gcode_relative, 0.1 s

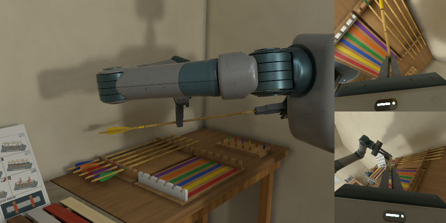R 541 -97 249, 24 97 -10, 67 -24 -70, 9. L 624 229 210, 34 -17 -93, 91 -19 37, 7. Base. Camera -620 803 581, 90 -38 -23, -39 -92 0

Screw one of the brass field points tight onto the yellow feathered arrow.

T1 G91 G1 X0.0 Y0.0 Z-0.3 A2.6 B11.9 C-1.5 S0.0
T2 G91 G1 X0.4 Y-0.8 Z-0.6 A-0.8 B-2.9 C-0.1 S0.3
